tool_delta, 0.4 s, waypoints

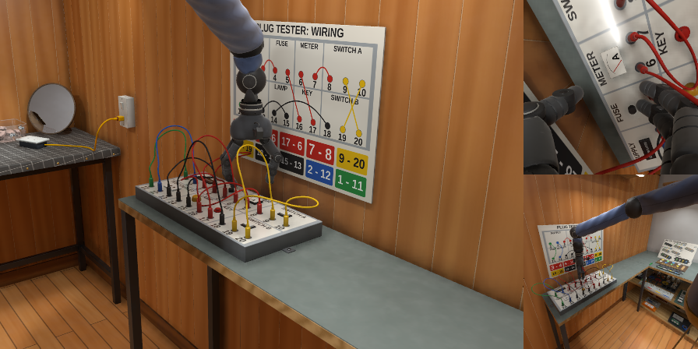R -22 452 1409, 1 100 0, -97 1 -23, 80, tips 0 -52 177, 15 51 178, -15 51 178. Base. Camera 546, 0 30 95, 100 -1 0

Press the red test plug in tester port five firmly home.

R507515493500500500499t500500500i500500499m500500500 B500500500
